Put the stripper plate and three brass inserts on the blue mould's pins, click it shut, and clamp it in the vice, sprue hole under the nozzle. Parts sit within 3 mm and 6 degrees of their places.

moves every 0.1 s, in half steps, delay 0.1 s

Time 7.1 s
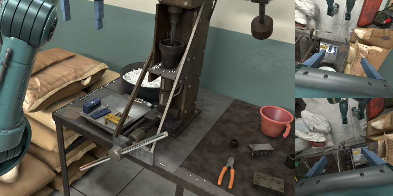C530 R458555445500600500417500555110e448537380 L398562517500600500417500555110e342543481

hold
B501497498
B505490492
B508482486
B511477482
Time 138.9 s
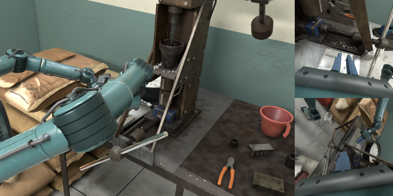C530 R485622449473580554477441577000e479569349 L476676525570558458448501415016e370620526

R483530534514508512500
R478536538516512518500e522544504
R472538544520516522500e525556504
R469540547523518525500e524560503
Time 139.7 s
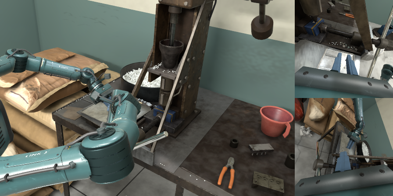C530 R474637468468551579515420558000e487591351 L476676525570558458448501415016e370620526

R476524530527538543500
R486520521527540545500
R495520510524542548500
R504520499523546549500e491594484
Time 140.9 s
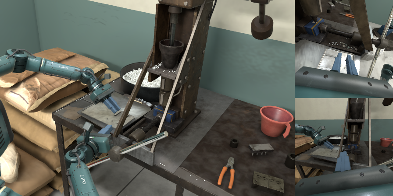C530 R476655462540506591590479462000e480645342 L476676525570558458448501415016e370620526

R512530454504530523500
R509524462503524519500
R506518473501516513500
R504512483501510507500
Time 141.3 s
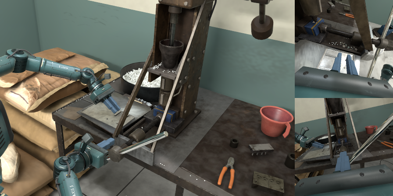C530 R479661452558512580581497442000e474654338 L476676525569558458448501415016e370621526

R500504492
R500500497500502500500
hold
hold
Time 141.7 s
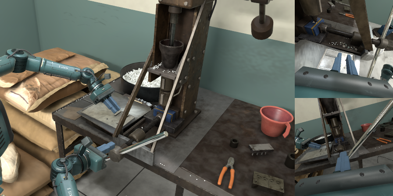C530 R479663449562514577578500438000e473655337 L476676525570558458448501415016e370620526

hold
R501502504
R516504521
R533508540
R543510550
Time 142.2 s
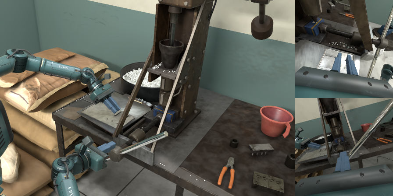C530 R481663451562514577578500438000e473655338 L476676525570558458448501415016e370620526

R547512549501500501500
R548520527
R547528501
R552548480
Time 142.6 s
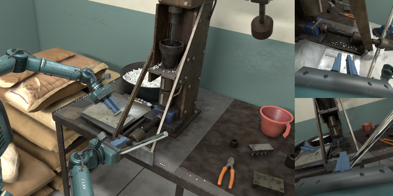C530 R491666461562514577578500438000e474655345 L476676525570558458448501415016e370620526

R553574469
R547604471
R523614484
R490614504
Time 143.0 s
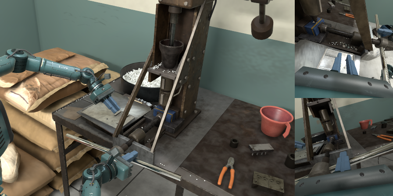C530 R501681456561514578578501438000e472658340 L476676525569558458448501415016e370621526

R465612521
R438590542
R421562555
R409530563e458528564
